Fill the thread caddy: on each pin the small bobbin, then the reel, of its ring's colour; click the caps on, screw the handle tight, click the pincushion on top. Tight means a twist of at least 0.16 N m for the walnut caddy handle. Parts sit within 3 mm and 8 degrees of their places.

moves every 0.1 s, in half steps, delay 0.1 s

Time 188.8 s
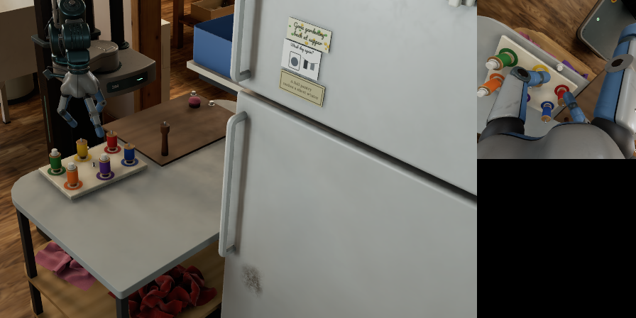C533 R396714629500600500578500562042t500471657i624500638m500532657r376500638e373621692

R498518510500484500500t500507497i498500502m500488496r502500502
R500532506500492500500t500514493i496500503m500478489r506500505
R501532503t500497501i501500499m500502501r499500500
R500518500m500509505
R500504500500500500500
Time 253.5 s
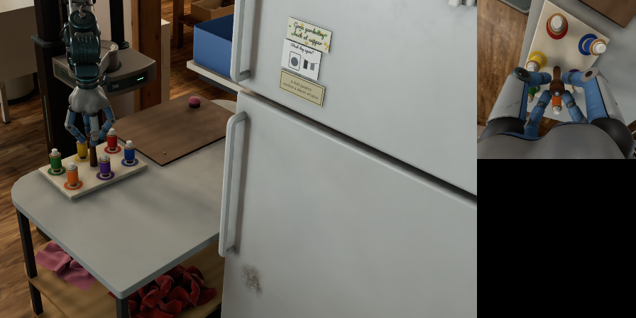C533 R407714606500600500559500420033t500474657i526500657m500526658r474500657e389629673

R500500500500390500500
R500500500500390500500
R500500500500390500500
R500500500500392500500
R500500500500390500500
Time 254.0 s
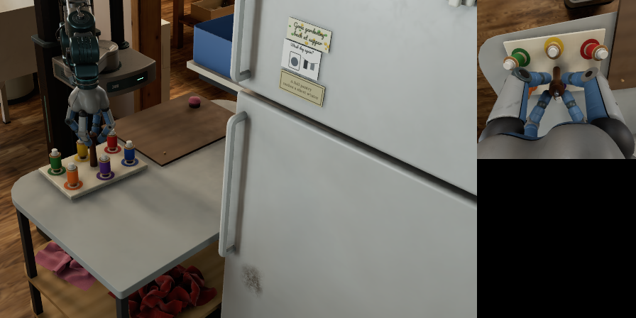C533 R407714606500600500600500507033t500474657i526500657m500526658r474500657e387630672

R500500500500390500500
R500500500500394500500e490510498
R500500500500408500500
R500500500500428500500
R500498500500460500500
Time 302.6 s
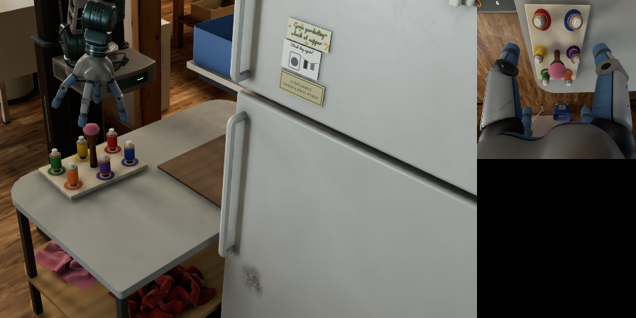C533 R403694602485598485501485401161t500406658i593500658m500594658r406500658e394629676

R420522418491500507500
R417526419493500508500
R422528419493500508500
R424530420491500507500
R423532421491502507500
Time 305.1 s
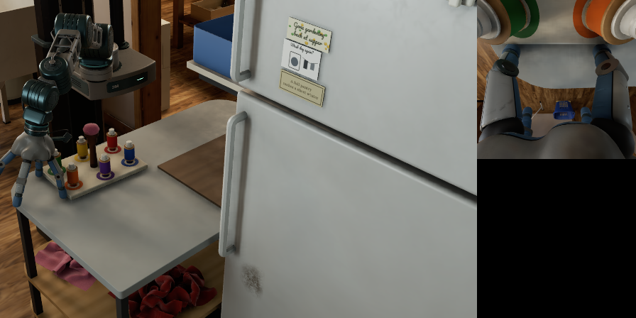C533 R371735571482597482500482402161t500409659i591500659m500594658r406500658e390652651

R541502539i502500499
R553504548t500493497i506500498
R554502548503498499500t500491496i509500496
R549502546t500490496i511500495
R548502548t500490496i512500495
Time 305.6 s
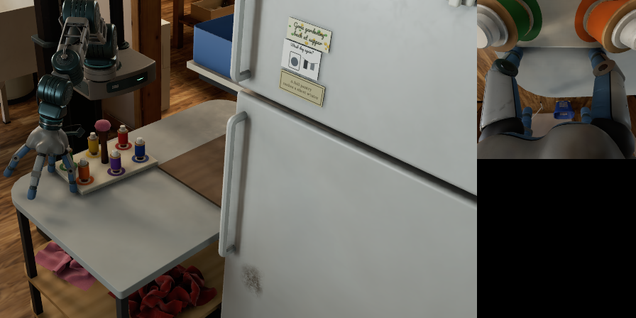C533 R380735580482597481500481402161t500411659i586500660m500594658r406500658e395643658

R548500548t500490496i514500494
R546500547t500491496i515500494
R542500546t500492496i515500493
R542500546i515500493
R545500545
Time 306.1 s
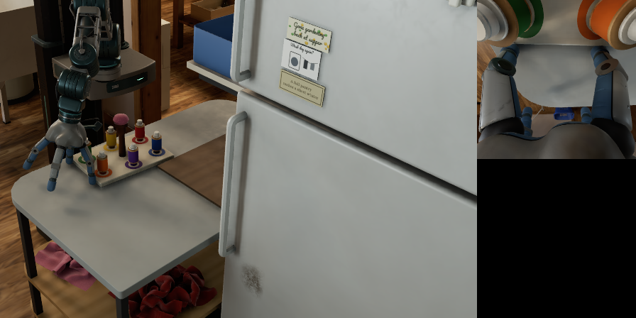C533 R390735591481596481500481402161t500404656i592500658m500594658r406500658e401636665

R547498546t500496498i513500494
R544498547t500496499
R544498547t500497499i512500494
R543500544
R543500544t500498499
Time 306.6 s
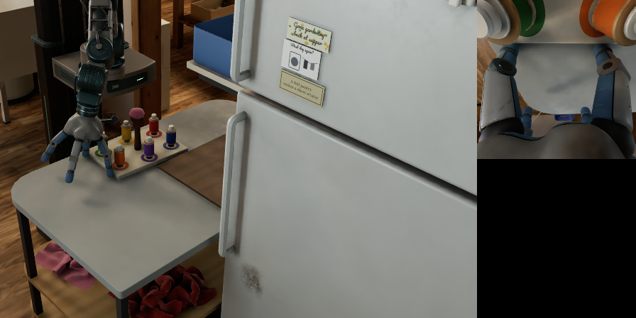C533 R399735601481596482500481402161t500405657i595500657m500594658r406500658e407632672

R537500538i510500495
R530500528t500498499i509500496
R519500518
Rt500498499
Ri507500497
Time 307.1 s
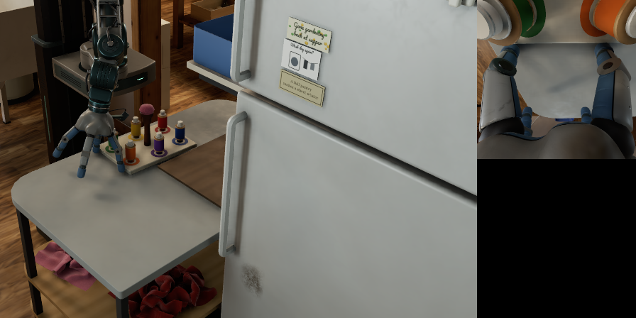C533 R404735606481597482500481402161t500406657i596500657m500594658r406500658e410630676

hold
Rt500498499i506500497
hold
Ri505500497
R500496500
R488492487
R472478472504498495500i505500498
R457462460507500492500t500501501i499500501
R445446458511500489500t500502501i495500503
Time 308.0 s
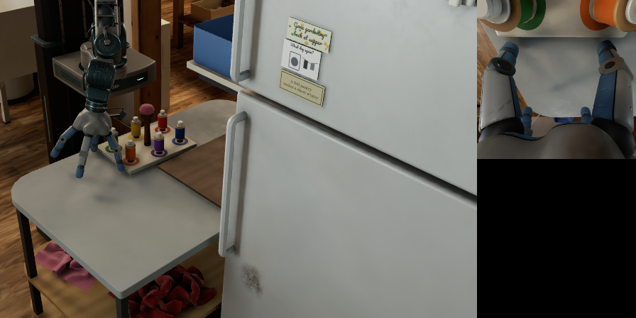C533 R401732602484597484501484401161t500404656i600500654m500594658r406500658e405631673

R437434463511500487500i494500503
R429430473511500487500
R422428485511500489500
R422428492511500489500
R423428494511500489500
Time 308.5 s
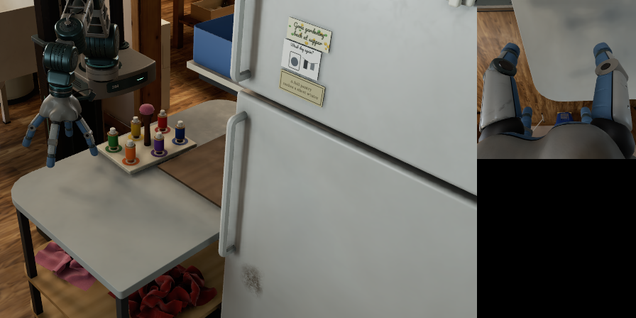C533 R383714596494600494499494400161t500406657i594500658m500594658r406500658e390631669

R431438495510500491500
R446454496507500494500
R468472499503500497500
R485488499
R496498499501500498500
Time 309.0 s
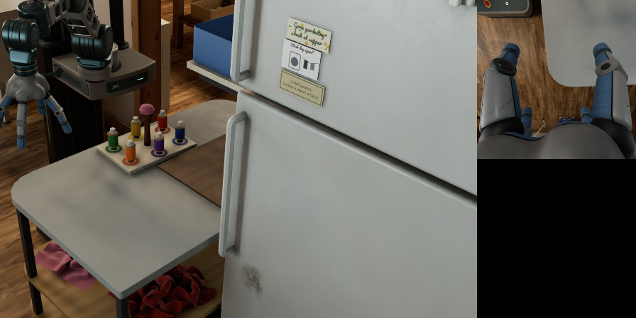C533 R370702595500600499499499400161t500406657i594500658m500594658r406500658e381633666

R500500500
hold
hold
hold
hold
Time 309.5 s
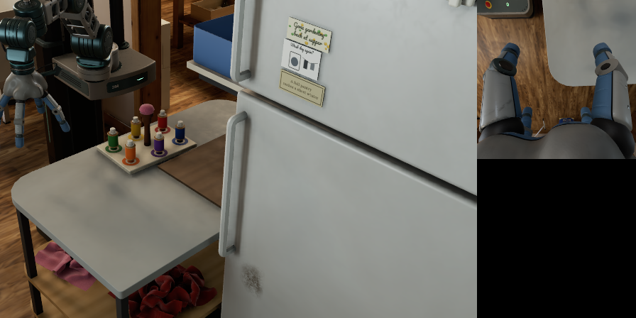C533 R369701595500600500499500400161t500406657i594500658m500594658r406500658e381634666

hold
hold
hold
hold
hold
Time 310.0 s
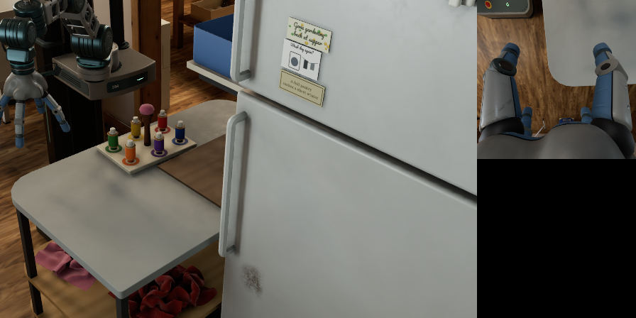C533 R369701595500600500499500400161t500406657i594500658m500594658r406500658e381634666

done
